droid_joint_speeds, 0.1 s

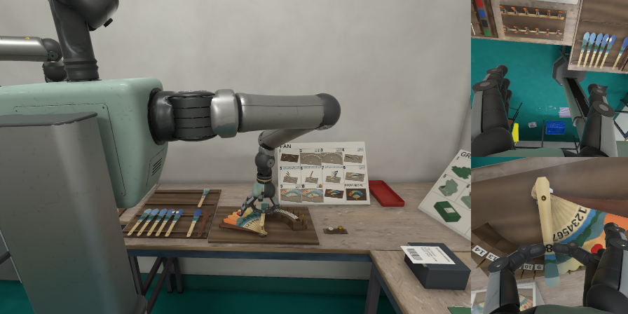R joints 85 70 -115 108 -60 -9 40, 417 -388 55, 1 4 -100, 8 100 4, 9, tips 0 -15 129, 23 89 139, 0 12 131, -23 89 139. L joints 161 55 -143 119 -84 35 -132, 418 358 416, -1 0 -100, 0 -100 0, 126, tips 0 76 145, 23 -74 147, 0 -74 147, -23 -74 147. Torso joints 824. Base. Camera -510 -392 632, 94 11 -33, 10 -99 -5

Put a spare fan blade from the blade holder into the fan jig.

[-0.06, -0.03, -0.01, -0.05, 0.06, -0.02, -0.02, 1.00, 0.000, 0.000, 0.000, 0.000, 0.000, 0.000, 0.000, 0.000, 0.000, 0.000, 0.000, 0.000, 0.00, 0.00, 0.00, 0.00, 0.00, 0.00, 0.00, 0.00, 0.000, 0.000, 0.000, 0.000, 0.000, 0.000, 0.000, 0.000, 0.000, 0.000, 0.000, 0.000, 0.000, 0.000, 0.000, 0.00]
